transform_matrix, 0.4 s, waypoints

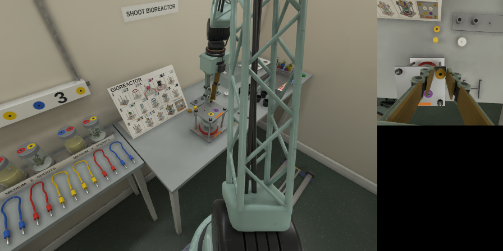R 556 -473 187, 0 0 -100, -8 -100 0, 33. Base. Camera 41 155 738, 54 -48 -69, -67 -74 0
matrix: 0.997 -0.078 -0.003 0.556 -0.078 -0.997 -0.003 -0.473 -0.003 0.003 -1.000 0.187; gripper: 0.033
base: 0.000 0.000 0.000

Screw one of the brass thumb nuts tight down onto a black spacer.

matrix: 0.831 0.557 -0.001 0.556 0.557 -0.831 -0.004 -0.474 -0.003 0.003 -1.000 0.188
